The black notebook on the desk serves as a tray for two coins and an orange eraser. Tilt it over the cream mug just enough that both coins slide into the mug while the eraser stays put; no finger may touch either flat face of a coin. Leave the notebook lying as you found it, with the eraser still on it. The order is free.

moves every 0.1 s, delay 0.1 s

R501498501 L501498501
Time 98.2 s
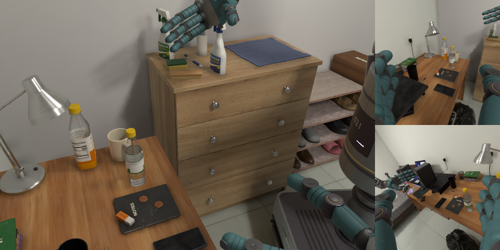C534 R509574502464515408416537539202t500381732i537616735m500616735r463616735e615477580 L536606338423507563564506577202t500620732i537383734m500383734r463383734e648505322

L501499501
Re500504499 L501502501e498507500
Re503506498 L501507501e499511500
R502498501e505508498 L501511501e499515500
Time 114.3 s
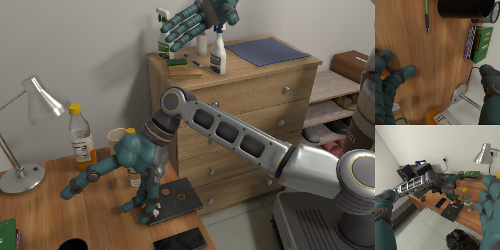C534 R509574503464515408416537539202t500381732i537616735m500616735r463616735e624485577 L444664402441577476428437470156t500619732i537385735m500435734r463385735e589610363

L516500506
L512499505
L508499503
L504499501
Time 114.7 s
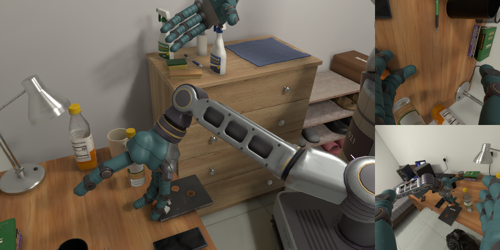C534 R509574503464515408416537539202t500381732i537616735m500616735r463616735e624485577 L451664405442578477428437470156t500619732i537384735m500435734r463385735e591612360

hold
hold
hold
L494495497t500496500i500502500m500503500r500501499
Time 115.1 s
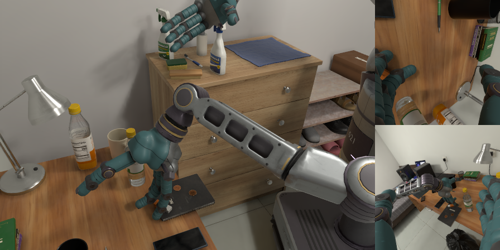C534 R509574503464515408416537539202t500381732i537616735m500616735r463616735e624485577 L452664405443578477427438470156t500619732i537384735m500435734r463385735e591612360

L489490494t500490500i500508500m500508500r500507499e494497508
L491480495t500486500i500511500m500512500r500511500
L499472500t500486499i500510499m500512500r500511499
L513467507499500504500t500487499i500510499m500512500r500512500
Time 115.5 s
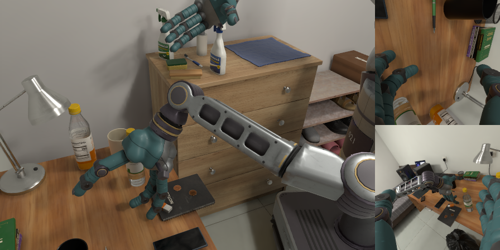C534 R509574503464515408416537539202t500381732i537616735m500616735r463616735e624485577 L449661404443579477427439470140t500610733i537392735m500442734r463392735e589609362

L527472515497500506500t500489500i500511500m500512500r500512500
L539485522496500509500t500489500i500512500m500512500r500512500e513514488
L546497526495500510500t500488500i500512500m500512500r500512500e516523490
L550505528495499511500t500487500i500512500m500512500r500512500e516526493
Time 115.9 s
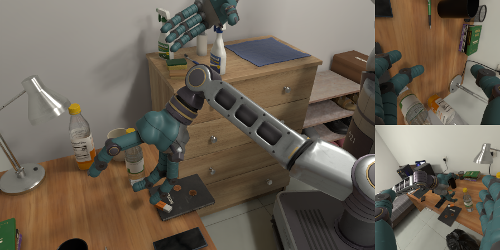C534 R509574503464515408416537539202t500381732i537616735m500616735r463616735e624485577 L458649410436573475433431472111t500596732i537406735m500457734r463408735e593609356

L550505529495499510500t500487500i500512500m500505500r500512500e513523497
L550505529495499510500t500487500i500512500m500505500r500512500e509520501
L549504528495499509500t500487500i500512500m500503500r500512500e506518505
L550504529495499509500t500487500i500512500m500503500r500512500e503518509
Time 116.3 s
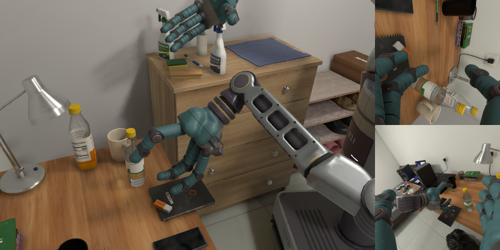C534 R509574503464515408416537539202t500381732i537616735m500616735r463616735e623485577 L479651422424558470446419478086t500581732i537421735m500467734r463423734e600619353

L550504529495499509500t500489500i500512500r500512500
L550505529495499510500t500489500i500512500r500512500
L549505528495499510500t500488500i500512500r500512500
L548511527495499511500t500488500i500512500r500512500
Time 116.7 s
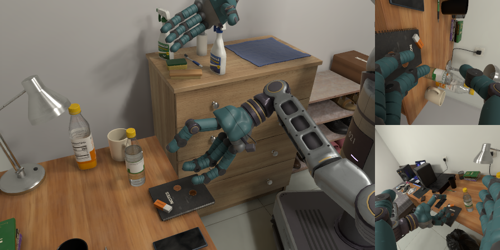C534 R509574503464515408416537539202t500381732i537616735m500616735r463616735e623485577 L500652434416543467460410484070t500567732i537436735m500469734r463437734e602626356

L545519526494499513500t500488500i500512500r500512500
L536529520493498515500t500488500i500512500r500512500
L526538515493498516500t500488500i500512500r500512500e502529527
L516545509493499516500t500487500i500512500r500512500e508532525
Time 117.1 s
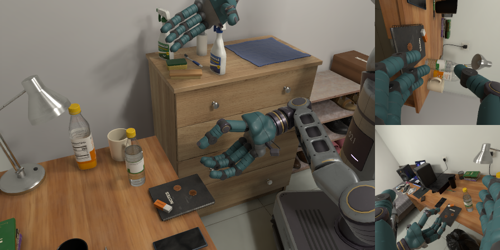C534 R509574503464515408416537539202t500381732i537616735m500616735r463616735e623485577 L518659444409522464480402491056t500554732i537451735m500470734r463452735e601633364

L510549504493499516500t500487500i500512500r500512500e511531523
L501548500493500515500t500487500i500512500r500511500
L491544496494501512500t500494500i500505500r500505500
L479529490497501506500t500494500i500504500r500503500
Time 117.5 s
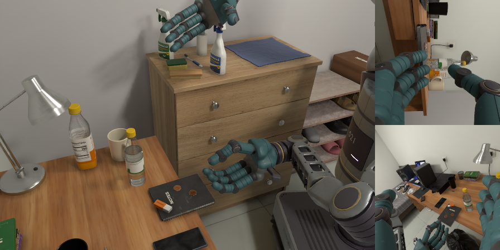C534 R509574503463515408416537539202t500381732i537616735m500616735r463616735e623485577 L522679447408493462507400502041t500539732i537465735m500470734r463466735e604646375

L471513487499500501500t500495498i500502499m500503499r500502499
L471501486t500497500i500502500m500500501r500501500
L476498489t500496499i500502500m500502500r500502500
L484498492t500500501i500501500m500499500r500500501
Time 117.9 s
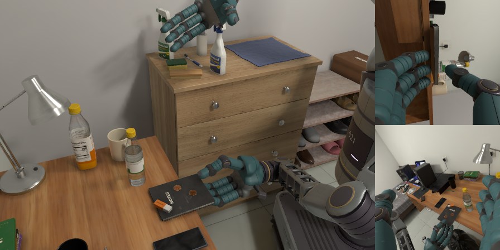C534 R509574503463515408416537539202t500381732i537616735m500616735r463616735e623485577 L511687442409482462516402507034t500533731i537469734m500471734r463469734e604648378

L490498494
L495498497501501498500m500499500
Lt500501500
hold
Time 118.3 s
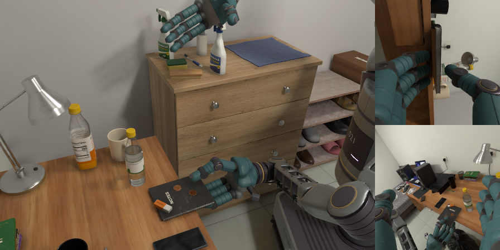C534 R509574503464515408416537539202t500381732i537616735m500616735r463616735e623485577 L505687440409485462514401506034t500533732i537470734m500470734r463469735e604646376

hold
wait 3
L501499500
hold
hold
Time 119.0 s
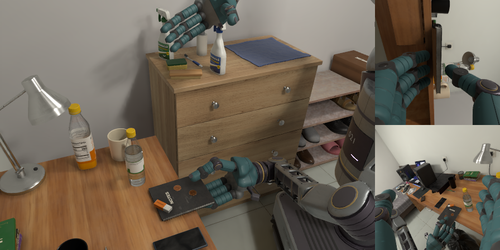C534 R509574503464515408416537539202t500381732i537616735m500616735r463616735e623485577 L505687440408486463513401505035t500533732i537470734m500470734r463469735e604646376

hold
Lt500495500i500504500m500504500r500506499
hold
Lt500495500i500504500m500505500r500506500
Lt500495500i500504500m500504500r500505500
Lt500495500i500504500m500504500r500505500
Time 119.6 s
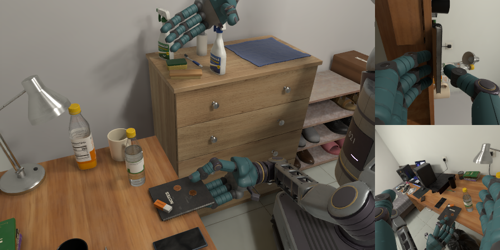C534 R509574503464515408416537539202t500381732i537616735m500616735r463616735e623485577 L505687440408486463513401505027t500529732i537474734m500474734r463475734e604646376

Lt500495500i500504500m500505500r500505500
Lt500495500i500504500m500504500r500505500
Lt500495500i500504500m500505500r500505500
Lt500495500i500504500m500505500r500500499
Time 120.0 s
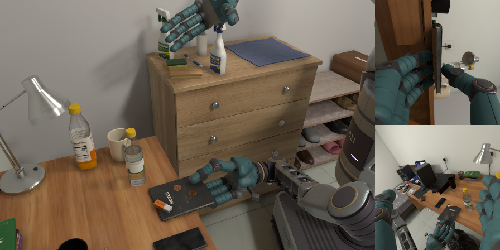C534 R509574503464515408416537539202t500381732i537616735m500616735r463616735e623485577 L505687440408486463513401505016t500523732i537478734m500479734r463480735e604646376

Lt500495500i500504500m500505500r500499499
Lt500495500i500505500m500499500r500498500
Lt500496498i500502499m500503499r500503500
Lt500488494i500506497m500508497r500508498
Lt500480490i500511495m500514495r500512496
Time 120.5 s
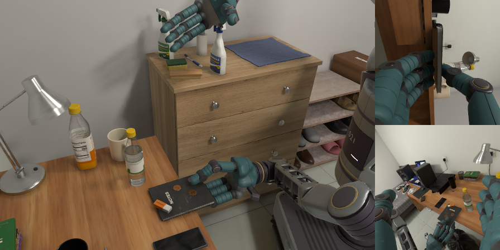C534 R509574503464515408416537539202t500381732i537616735m500616735r463616735e623485577 L505687440408486463513401505009t500518732i537481735m500481735r463480734e604646376

L501497500t500478489i500513495m500514494r500512495
L501495500m500514495
L501493499t500479490i500513495r500511496
L500491499m500514495
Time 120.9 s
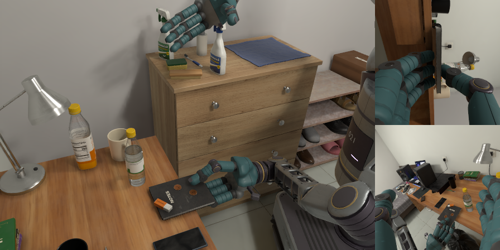C534 R509574503464515408416537539202t500381732i537616735m500616735r463616735e623485577 L506687440408486463513401505006t500516731i537482734m500482734r463483734e604646376

L500491499
L501491500
L501493499
hold
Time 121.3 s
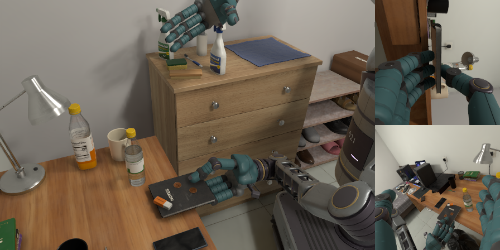C534 R509574503464515408416537539202t500381732i537616735m500616735r463616735e623485577 L505684440408487463512401505006t500516731i537482734m500482734r463483734e603645375

hold
hold
R496500494502499500500t500505500i500495500m500495500r500495500 L501498502
R489504488503499499500t500511500i500489500m500489500r500489500 L501498504
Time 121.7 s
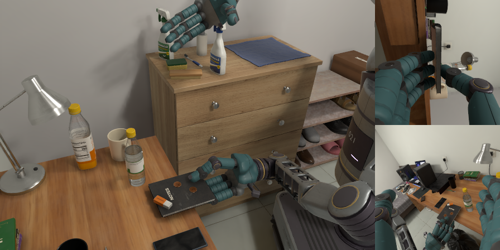C534 R509574503464515408416537539202t500381732i537616735m500616735r463616735e623485577 L505683440408486463513401505006t500516731i537482734m500482734r463483734e603645375

R478509478506498497500t500511500i500489500m500489500r500489500 L502498508499500500500
R470512471509497497500t500509499i500489499m500489499r500489499 L502497512
R464515466510496497500t500507499i500489499m500489499r500489499 L503496517500500500500
R462518465511497497500t500506500i500489500m500489500r500489500 L504496521500500499500
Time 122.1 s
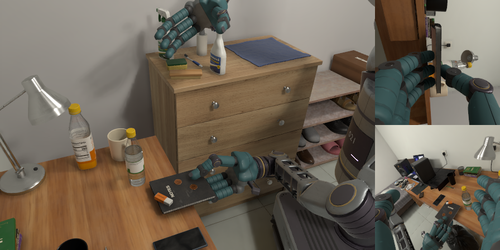C534 R501578495468523408415537538182t500393732i537603735m500603735r463603735e616488573 L506683444408487463512401506006t500516731i537482734m500482734r463483734e602645377

R461521465511497497500t500507500i500488500m500488500r500488500 L505495526499501499500
R462522466511498497500t500508500i500487500m500487500r500487500 L505492530499502500500
R462525467510499497500t500508500i500488500m500488500r500488500 L504489535500502501500
R463527468510499498500t500509500i500495500m500495500r500495500 L505485539500503501500e489500526
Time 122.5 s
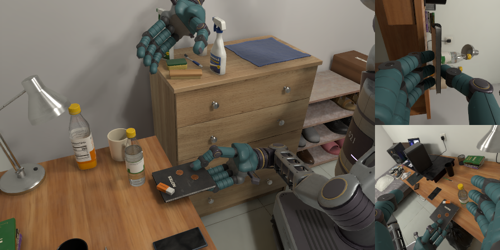C534 R486587482477537410414536537161t500400732i537590735m500590735r463590735e600496562 L507682453408488464510401506006t500516731i537482734m500482734r463483734e600647385

R463530471509499499500t500509499i500494500m500494500r500494500 L505480539499505501500e487495521
R464532472509499499500t500510499 L503476537499507501500e488491514
R465535473508500499500t500511500 L500473534500508501500e488489510
R467535473508500499500t500505500i500496500m500496500r500496500 L496472531500508501500e488487508
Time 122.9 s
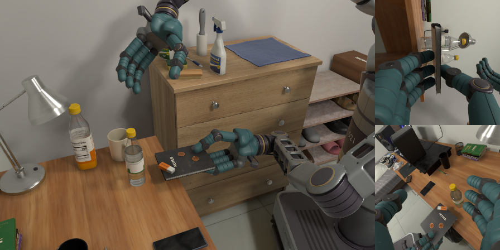C534 R468602468485552416414535537139t500412732i537579734m500579734r463579734e584511547 L509675472405488470511401505006t500516731i537482734m500482734r463483734e595646394

R470538477507500500500t500500501i500499500m500499500r500499500 L489474528500506501500e488488510
R475537480505500500500t500503500 L482475526
R484537489504501500500t500509500i500497500m500497500r500497500 L474481522499500501500
R492530494t500504499i500501500m500501500r500501500 L468485520499498502500
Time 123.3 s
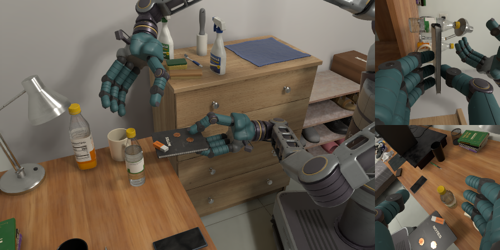C534 R455619459490561421414535537132t500416732i537577734m500577734r463577734e571532532 L504664484403489476511401503006t500516731i537482734m500482734r463483734e590641399

R498521498t500501500 L466489516499496502500
R500513500t500498500 L467492512500494501500e488488534
R501505500 L468494509500494500500e485482535
L471494508500494499500e489485532
